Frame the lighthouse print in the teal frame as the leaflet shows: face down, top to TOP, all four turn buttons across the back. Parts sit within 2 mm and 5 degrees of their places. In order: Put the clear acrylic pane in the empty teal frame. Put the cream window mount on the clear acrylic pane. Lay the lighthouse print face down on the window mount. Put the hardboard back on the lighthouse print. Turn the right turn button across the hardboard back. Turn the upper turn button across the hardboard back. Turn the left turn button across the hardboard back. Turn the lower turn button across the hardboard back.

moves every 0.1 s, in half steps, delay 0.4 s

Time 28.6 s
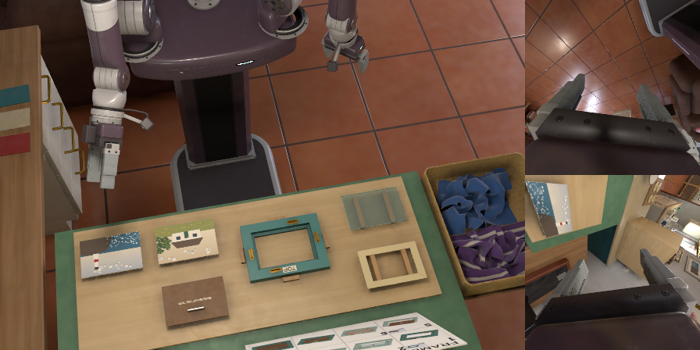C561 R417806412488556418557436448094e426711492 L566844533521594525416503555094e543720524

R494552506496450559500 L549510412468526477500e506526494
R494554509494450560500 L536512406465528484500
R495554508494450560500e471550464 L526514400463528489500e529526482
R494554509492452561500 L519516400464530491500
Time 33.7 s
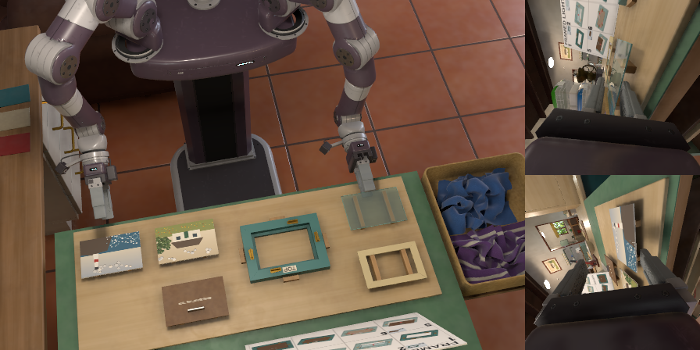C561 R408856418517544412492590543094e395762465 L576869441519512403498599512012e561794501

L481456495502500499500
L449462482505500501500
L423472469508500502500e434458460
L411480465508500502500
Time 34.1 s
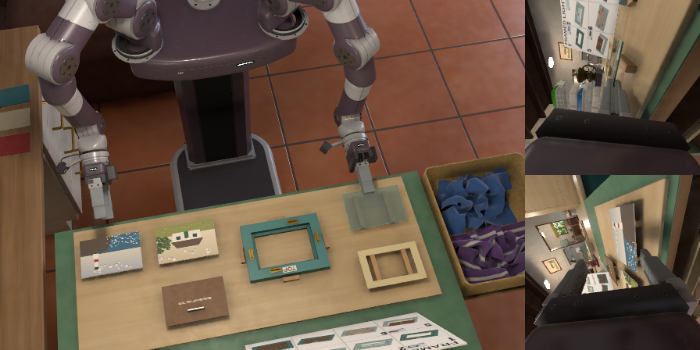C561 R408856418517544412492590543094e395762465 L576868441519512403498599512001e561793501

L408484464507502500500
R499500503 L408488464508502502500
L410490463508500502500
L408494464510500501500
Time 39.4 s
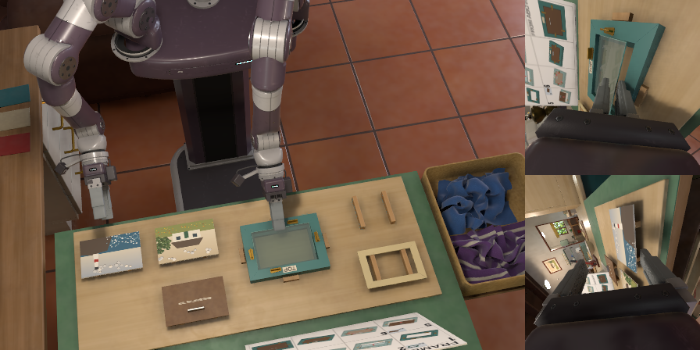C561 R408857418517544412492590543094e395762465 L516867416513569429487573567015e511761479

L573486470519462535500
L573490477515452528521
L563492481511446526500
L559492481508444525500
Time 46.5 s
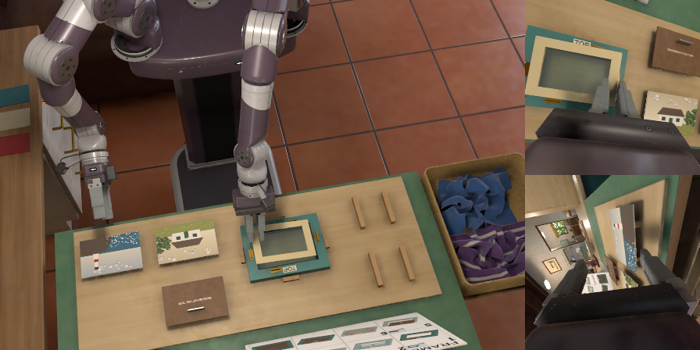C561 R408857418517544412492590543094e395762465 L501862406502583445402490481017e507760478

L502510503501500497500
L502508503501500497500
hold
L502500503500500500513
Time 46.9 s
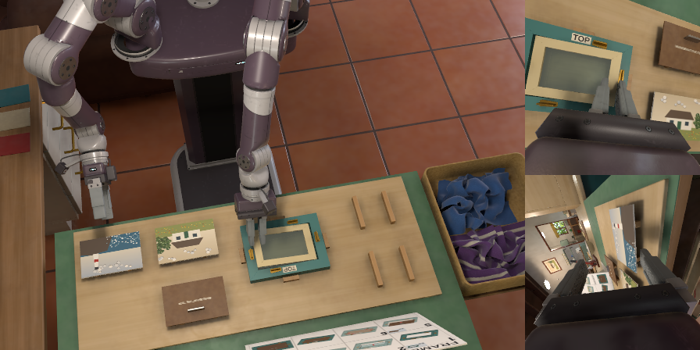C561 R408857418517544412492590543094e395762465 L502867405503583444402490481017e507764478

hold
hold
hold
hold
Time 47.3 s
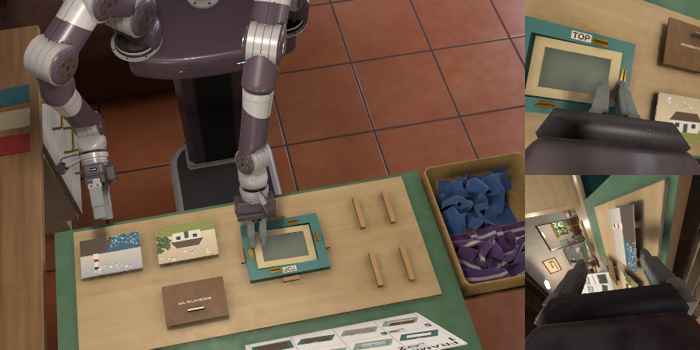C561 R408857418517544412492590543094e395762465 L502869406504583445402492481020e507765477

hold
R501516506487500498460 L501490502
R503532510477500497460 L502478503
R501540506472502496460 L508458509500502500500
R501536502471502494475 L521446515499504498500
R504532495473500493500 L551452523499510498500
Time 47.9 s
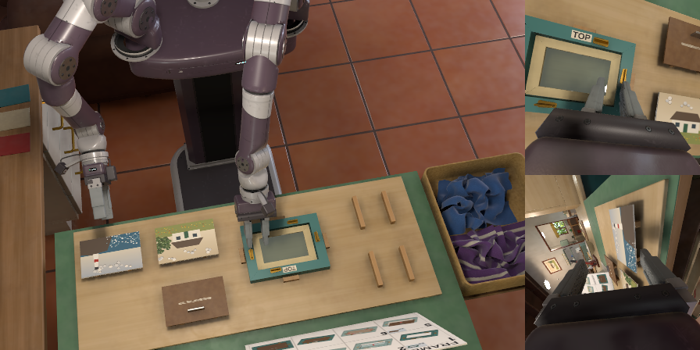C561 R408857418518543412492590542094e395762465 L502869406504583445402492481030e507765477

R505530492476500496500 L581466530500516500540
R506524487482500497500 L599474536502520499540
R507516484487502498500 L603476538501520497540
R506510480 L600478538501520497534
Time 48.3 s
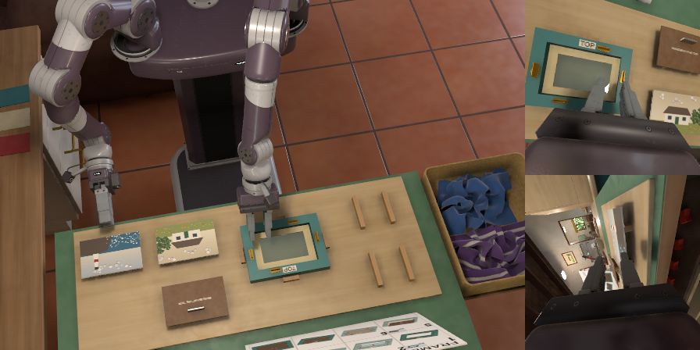C561 R408865418518524405495597524030e392781465 L504860407503583444402492483030e509758480

R505504478 L599478536501520497500
R505500481500500500500 L601480535501520497500
R505498485 L601484535499520498500
L599486536499520498500
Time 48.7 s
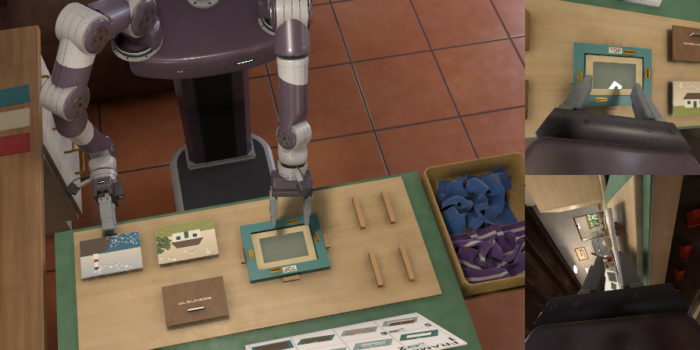C561 R409870415519512403498599512030e393794465 L524854414496583444400494497085e521758494

L600488538500520496500
L602492537500520496500
L601494535501520497500
L593494535501520497500
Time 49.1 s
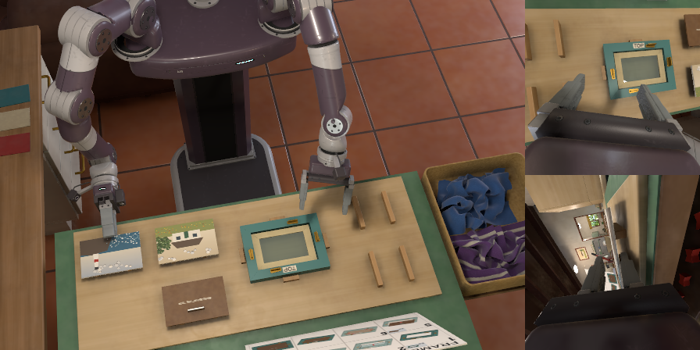C561 R410871411519512402497599511030e396795463 L545850421489583445401495512094e532756500

L582496532499516498500
L564496525499512498500
L545496517501508497500
L525498511501504497500
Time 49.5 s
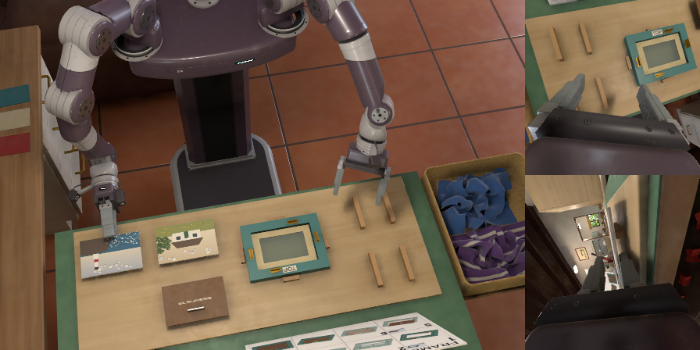C561 R410870411519512402497599512030e396795463 L566849428483583447404498527094e543757502

hold
hold
L498496501500500500500
hold
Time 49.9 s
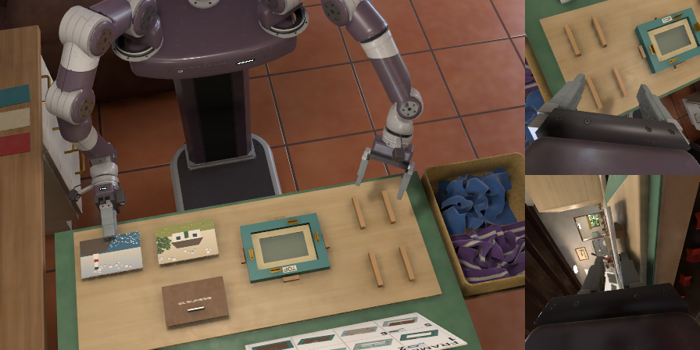C561 R410870411519512402497599512030e396795463 L578848433480583448406499535094e552759503

hold
hold
hold
hold
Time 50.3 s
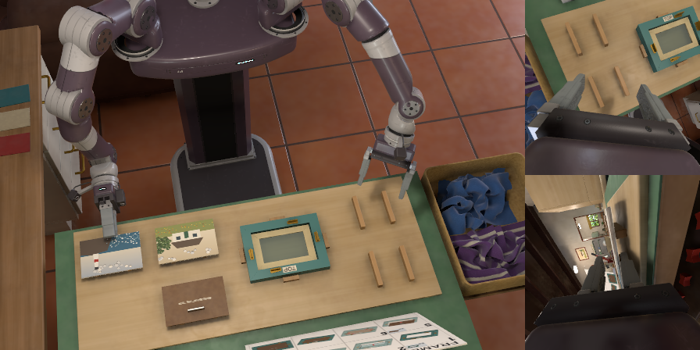C561 R410870411519512402497599512030e396795463 L579848433479583448407499536094e552759503

L498500501
hold
L498498501
hold
hold
R498498501500500500470
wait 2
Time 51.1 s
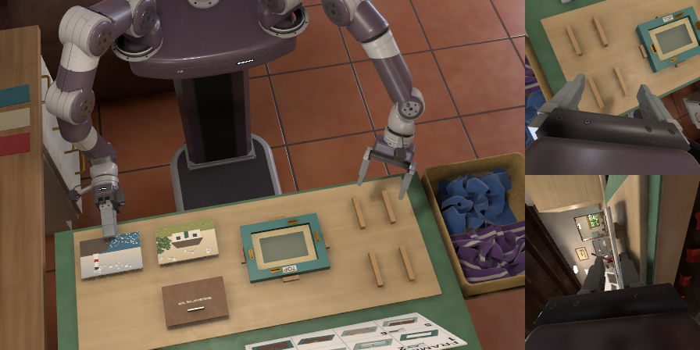C561 R410870411519512402497599512030e396795463 L578848433480583448407499535094e552759503

R501498502
R508482502501500495500
R521454504504502484500
R543432505509506464500
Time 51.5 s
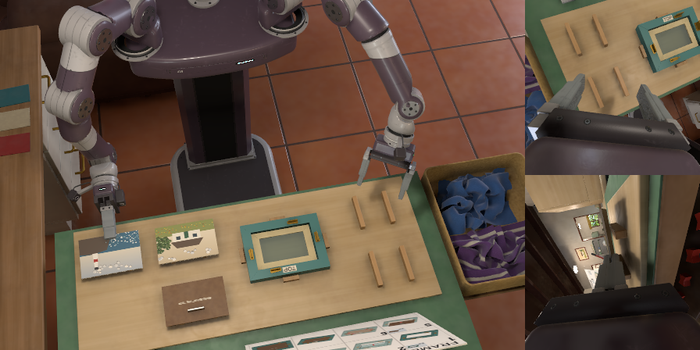C561 R410870411519512402497599512002e396795463 L578848433480583448407499535094e552759503

R571426506514508442500
R592430505518510429500
R597438507519510423500
R597444507520512420500
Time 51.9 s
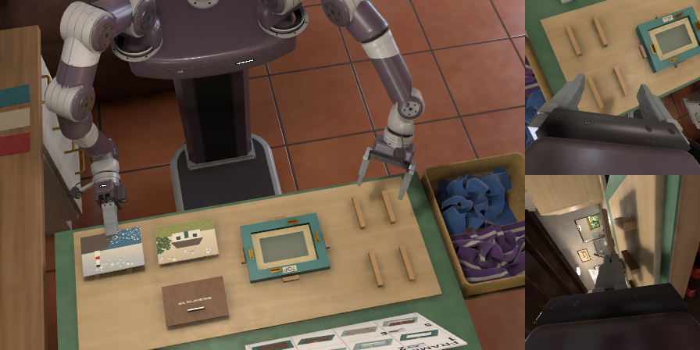C561 R414863411518514403511598516002e400787460 L578848433480583448407499535094e552759503

R597450507520514420500
R596456508521514422500
R596464508521514422500 L499498503
R595472506519516423500
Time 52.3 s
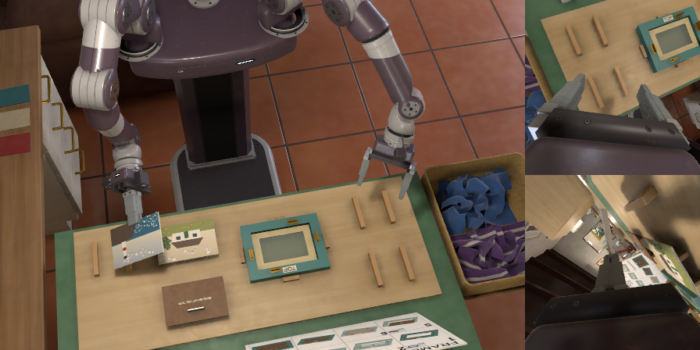C561 R433850412518518403561575525002e422772456 L579848433480583448407499535094e552759503

R596482508519516423500
R594490509521516422500
R593496507521518422500
R593506507522518424500
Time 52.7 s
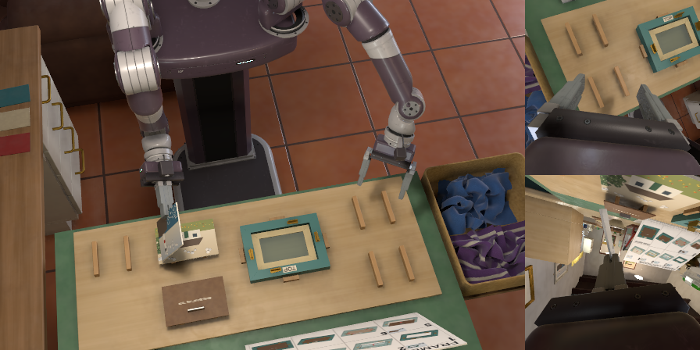C561 R453842413518522404593526524002e446762460 L579848433480583448407499535094e552759503

R594516509522520424500
R594524509522520424500
R594530509522520424500
R592536510523520426500
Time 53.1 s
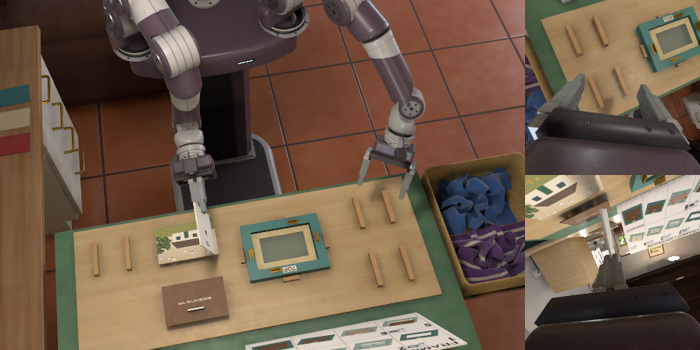C561 R474842414518525405595469510002e464758469 L579848433480583448407499535094e552759503

R591542508523522426500
R587544508522522428500
R580544508521520434500
R567536506516516446500
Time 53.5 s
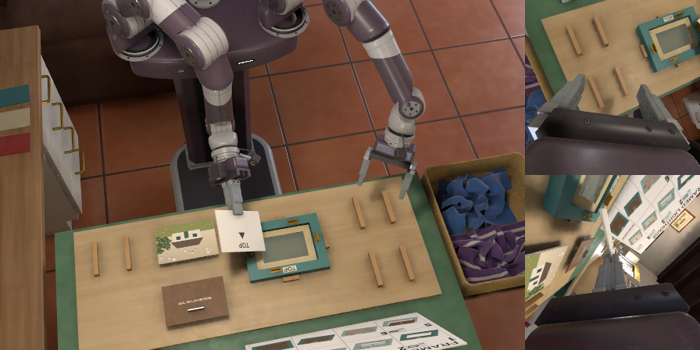C561 R491847415518529406569428491002e473762475 L579848433480583448406499535094e552759503

R550528505512514458500
R528518504508508474500
R510506501503502489500
R500498500501500497500
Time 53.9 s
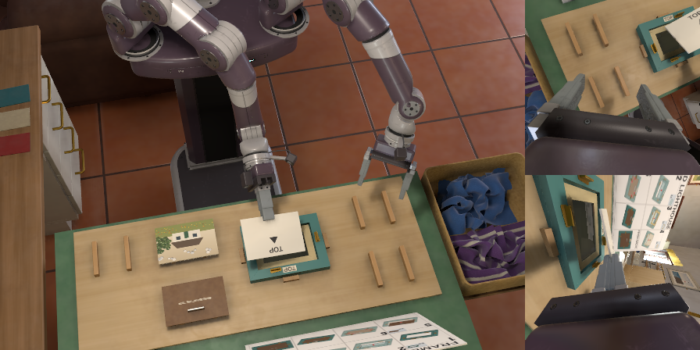C561 R510857416518533407524407471002e482770481 L579848433480583448406499535094e552759503

hold
hold
hold
hold
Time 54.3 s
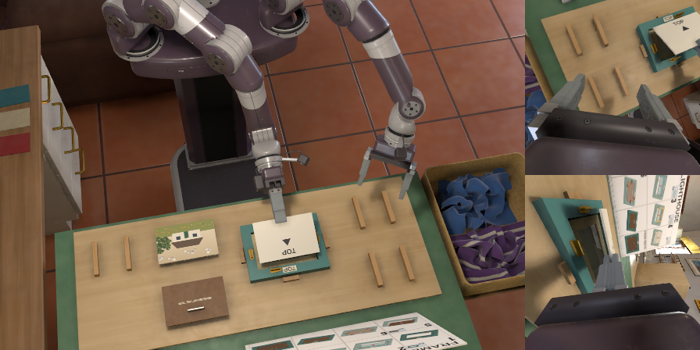C561 R516860416518534408507406466002e485775483 L579848433479583448407499535094e552759503

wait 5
R496498500
hold
hold
hold
R497504502497500499500
R494510501
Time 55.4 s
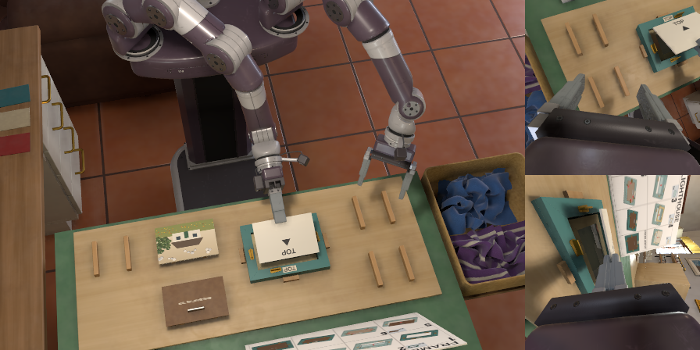C561 R515860416518534408507406466002e485775482 L579848433479583448407499535094e552759503

R494514501497502499500
R496514500496502500500
R498516501495500499500
R497516499495500499500
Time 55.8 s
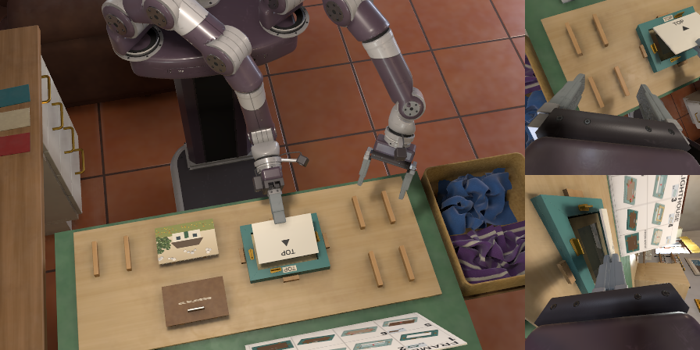C561 R515862416518534408507406467002e485777482 L579848433479583448407499535094e552759503

R498514497495500499500
R498514497495500499500
R499510498495500499500
R499506498
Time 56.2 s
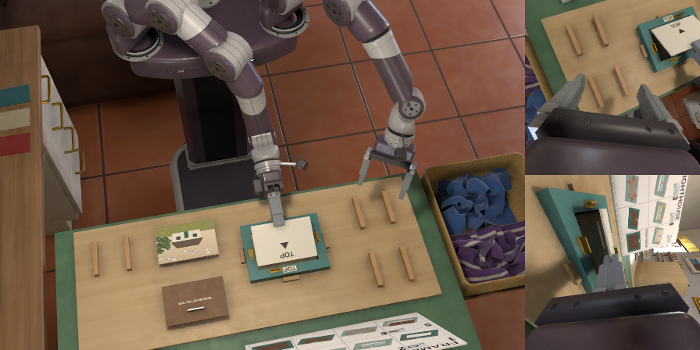C561 R515865416518530406506405470002e486782482 L579848433479583448407499535094e552759503

hold
R497500499500500500513
hold
hold
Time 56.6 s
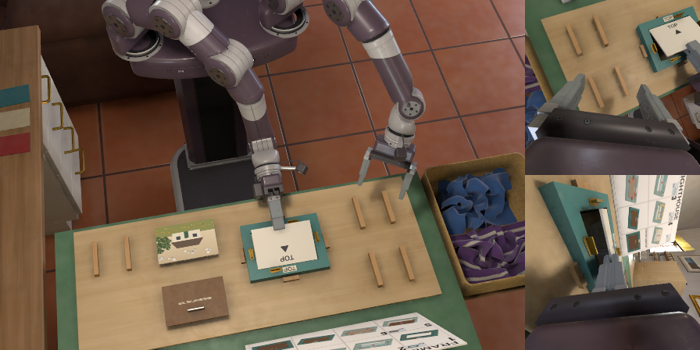C561 R515868415517527405506404474002e486787482 L579848433479583448407499535094e552759503

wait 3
R498500504518500503500
R499502505535500507500
R499500505541500506500
R496500505539500507500
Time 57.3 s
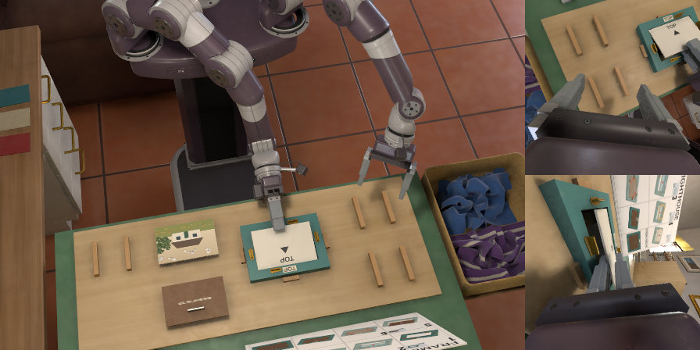C561 R515868414517527405506404474015e486787482 L579848433479583448407499535094e552759503

R496498505539500507500
R497498507537500508500
R498496508535500507500
R496490509531500505500
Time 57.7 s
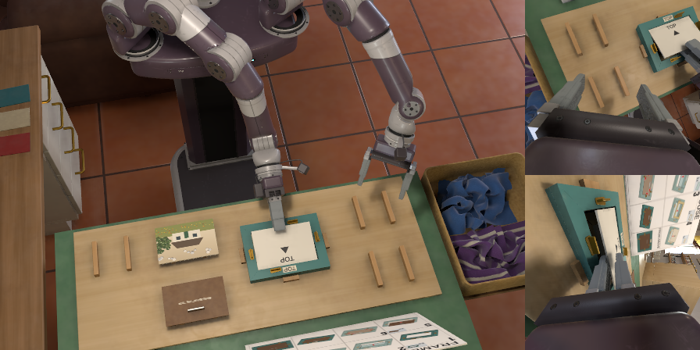C561 R515869415516545412509411456015e485778480 L579848433479583448407499536094e552759503

R490472506526504501500
R480456498520510495500
R463458469517524482500
R443472441517538474500
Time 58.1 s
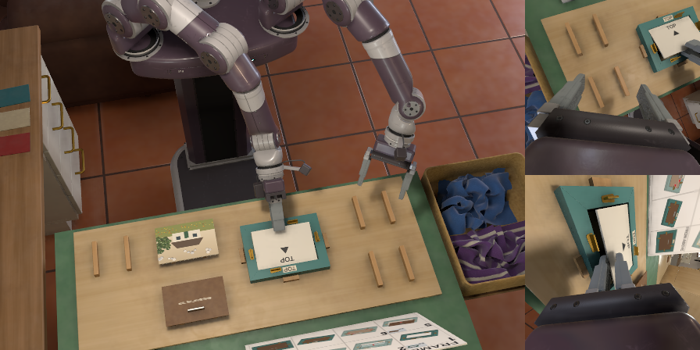C561 R514869416513567427513426434015e483767477 L579848433479583448407499536094e552759503

R435482427516546469500
R436482424514546468540
R436482429513546467540
R435486432510546466540
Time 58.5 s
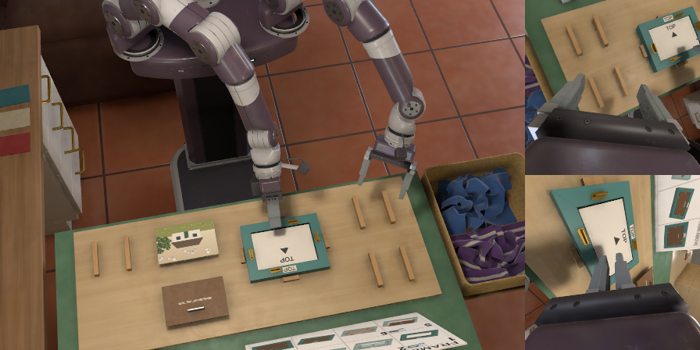C561 R509862413511578439499438421015e476756471 L579848433479583448407499536094e552759503

R435490434507546465526
R434494437505546466500
R433496440503544466500
R433500443502544464500
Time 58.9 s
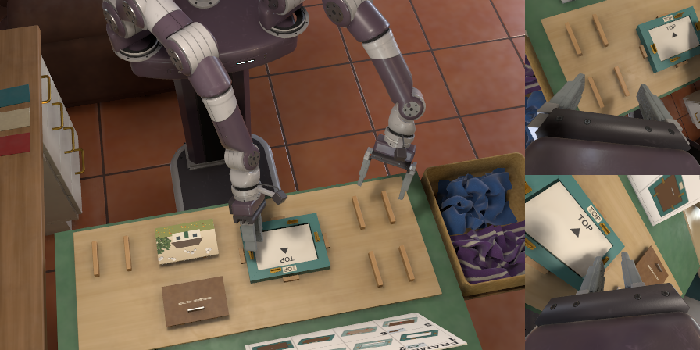C561 R496859397510582443458452423057e465755462 L579848433479583448407499535094e552759503

R432502445499544463500
R432504450495544465500
R437504454495542468500
R445504459497538472500
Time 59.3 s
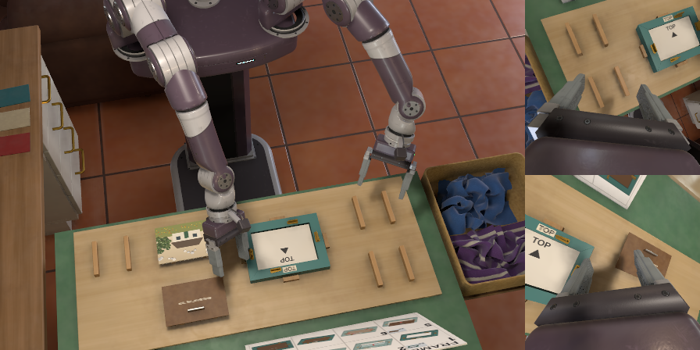C561 R482858384512581443425470441074e454759458 L579848433479583448407499535094e552759503

R457504468497530479500
R468502477497520483500
R482500490498510492500
hold
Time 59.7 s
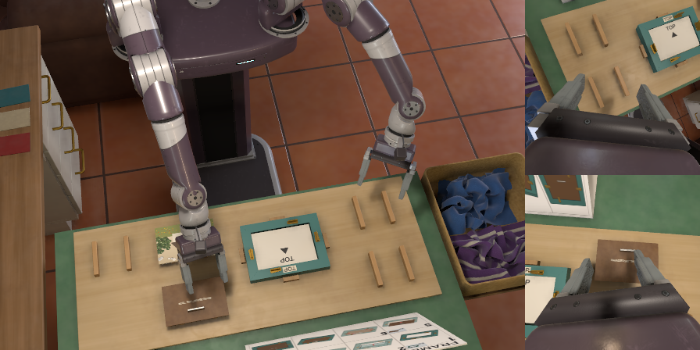C561 R470859374513577438407488465074e447766458 L579848433479583448407499536094e552759503

hold
hold
hold
hold
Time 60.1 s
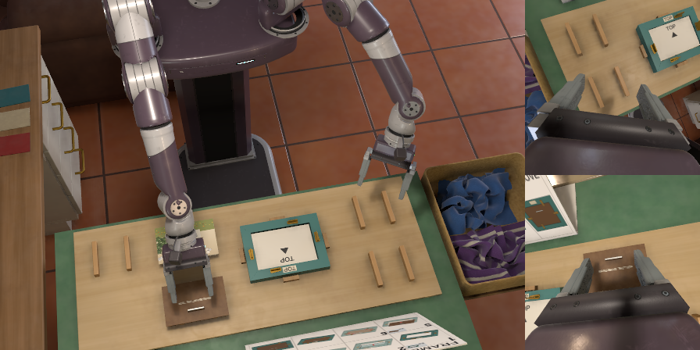C561 R463860369512575435402500481074e443771457 L579848433479583448407499535094e552759503

hold
R501510495499500498486
R503522486
R503526482
R501526483
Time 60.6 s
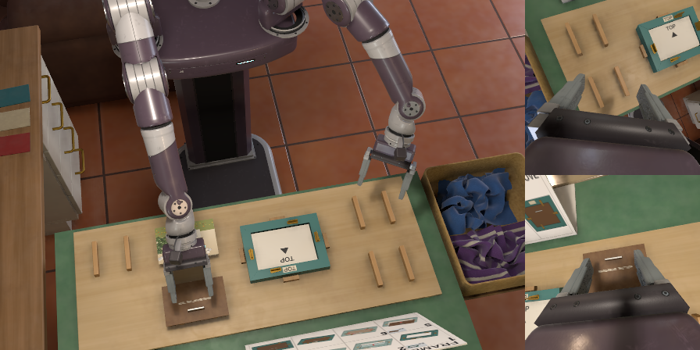C561 R464860369512575434402499481074e443771457 L579848433479583448407499535094e552759503

R502524485499500498500
R502520487
R501512490
R500508496
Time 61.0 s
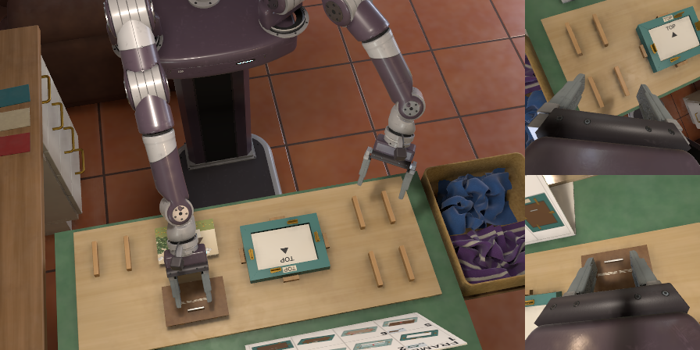C561 R464864366513574434402500481060e444775455 L579848433480583448407499535094e552759503

R499504498
hold
R499498503
hold
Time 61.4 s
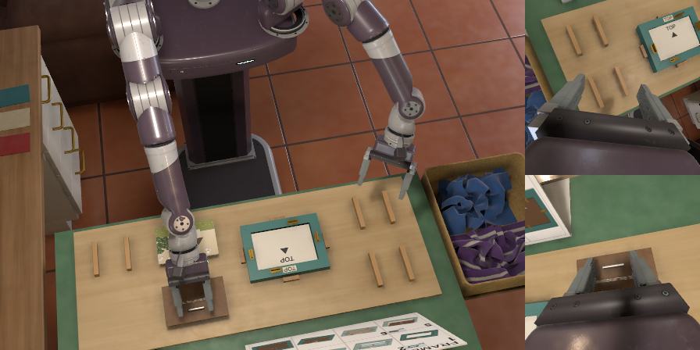C561 R465869363513574434402500481060e444781452 L579848433480583448407499535094e552759503

hold
hold
R498498501500500500460
R498498501500500500460
R498498504500500500460
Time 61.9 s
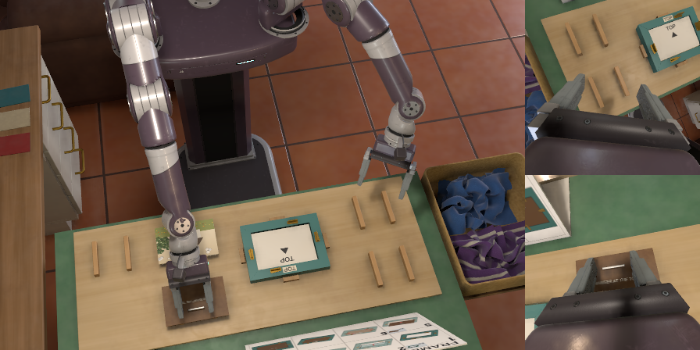C561 R465870363513574434402500481060e444781452 L579848433479583448407499535094e552759503

R498498504500500500490
R499486503500500500490
R499466503500500500490
R518456515
R548468537
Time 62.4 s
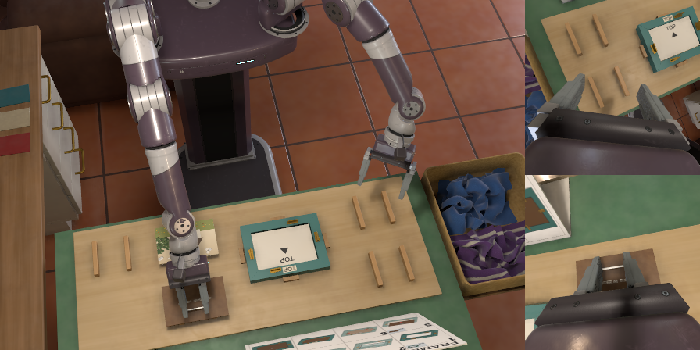C561 R465870363513574434402500481039e444781452 L579848433479583448407499535094e552759503

R570482551
R581488556
R584492557
R584496557
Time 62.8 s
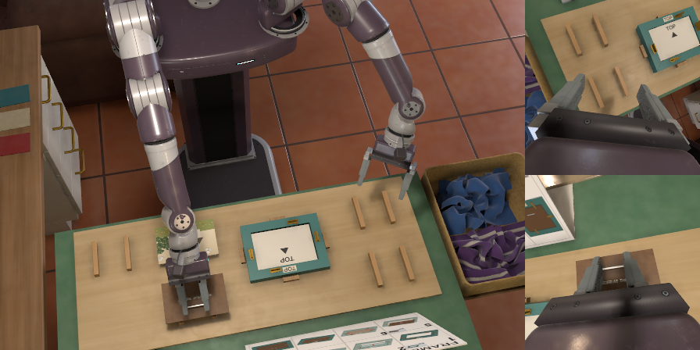C561 R468864364513574434402500481039e447774454 L579848433479583448407499536094e552759503

R581500556
R581502556
R581504556
R581506556
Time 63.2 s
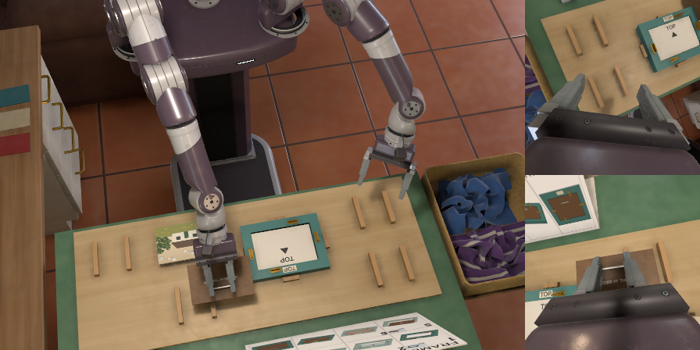C561 R483862374513574434402500481039e454772459 L579848433479583448407499536094e552759503

R577508554
R569508549
R555506541
R543504532
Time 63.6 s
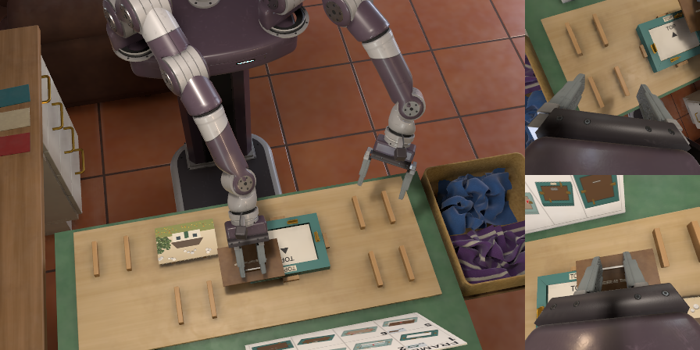C561 R501862385512574434402500481039e465771465 L579848433479583448407499535094e552759503

R527502521
hold
hold
hold
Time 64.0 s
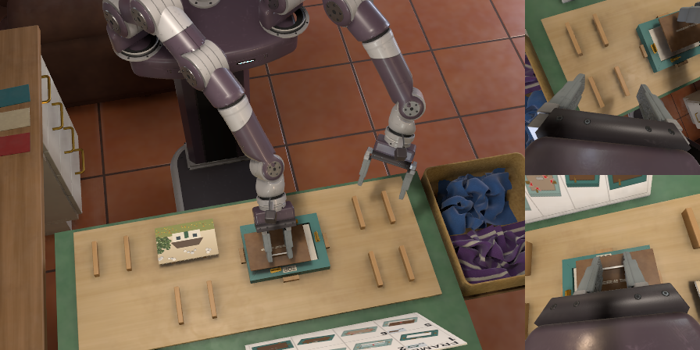C561 R516864395512574434402499481039e474773470 L579848433479583448407499535094e552759503

hold
hold
hold
hold
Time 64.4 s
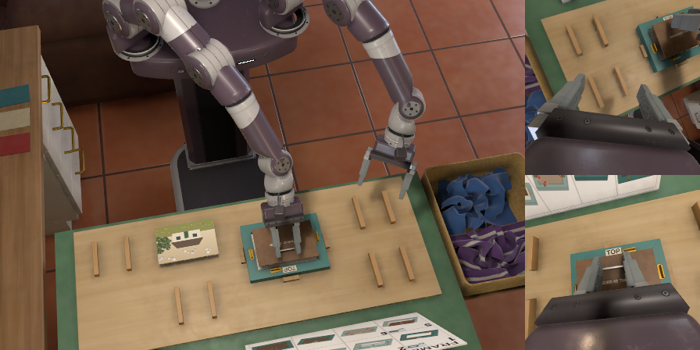C561 R519865397513574434402500481039e476774471 L579848433479583448407499535094e552759503

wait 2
R498508504502500499500
R498516504
R497518502
R497512502499498498500
R498508504
R499506503
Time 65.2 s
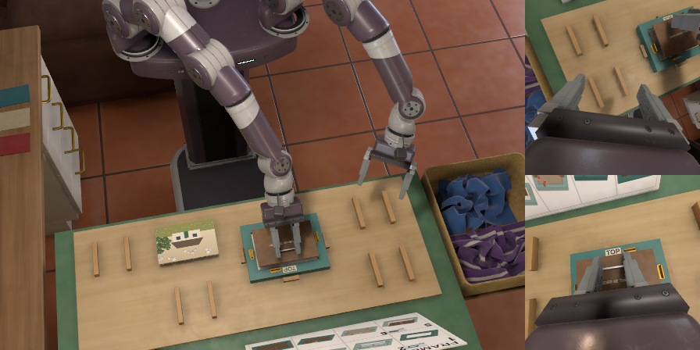C561 R519866398513575435402500481039e476775471 L579848433479583448407499535094e552759503

R498504501
R498502501
R497502502
R497500502500500500517
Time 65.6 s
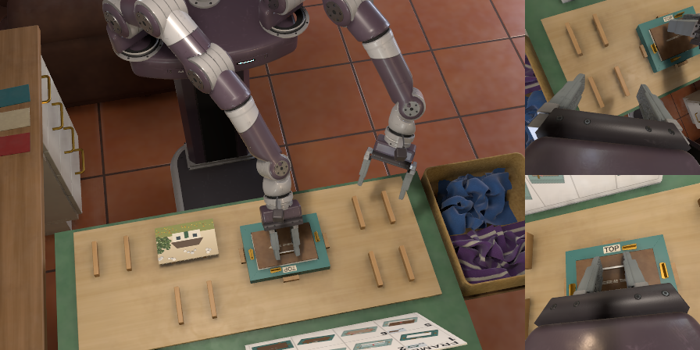C561 R519869398514574434402501480039e476777471 L579848433479583448407499535094e552759503

hold
hold
hold
hold
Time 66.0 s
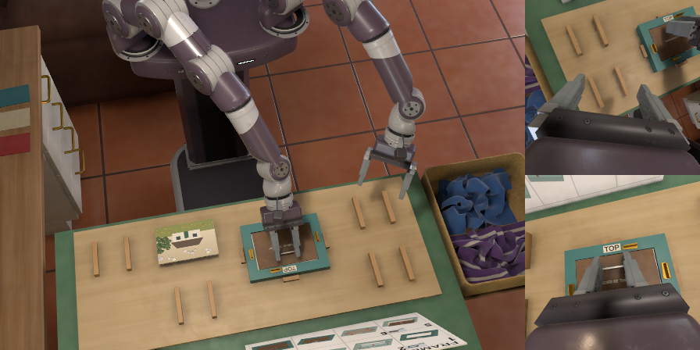C561 R519870398514574434402501480039e476778471 L579848433479583448407499535094e552759503

hold
R498488501
R497478502
R486460504502500499500
R470450504503500501500
R437466496507502503500
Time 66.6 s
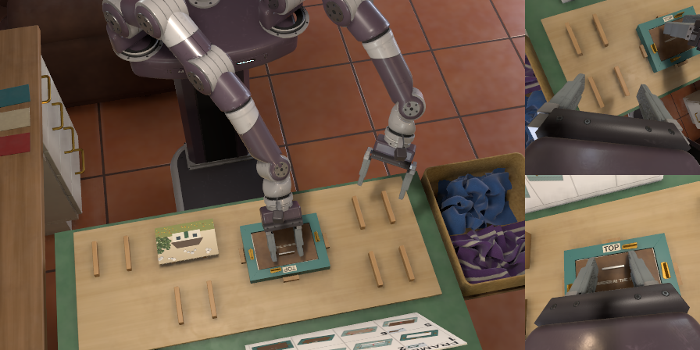C561 R519870398514574434402501480056e476778471 L579848433479583448407499535094e552759503

R407490486511502503460
R399506484511500503460
R407510486509500504460
R428510490508502502483
